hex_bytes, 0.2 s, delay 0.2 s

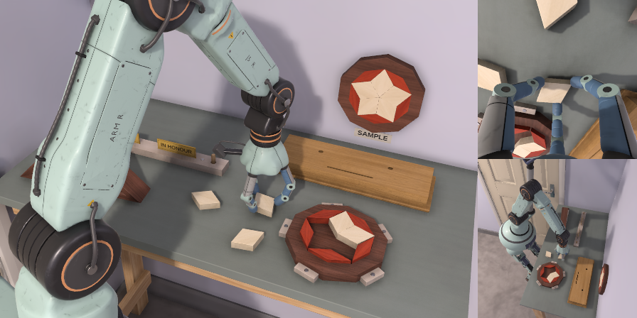R 56 717 835, 0 100 1, 59 0 81, 48, tips 0 -32 147, 28 16 147, -28 16 147. Base. Camera 1621, 1 59 80, 100 -1 0

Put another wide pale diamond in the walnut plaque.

74E7F77046BB7A4748C46800800800800800800800800800800800800
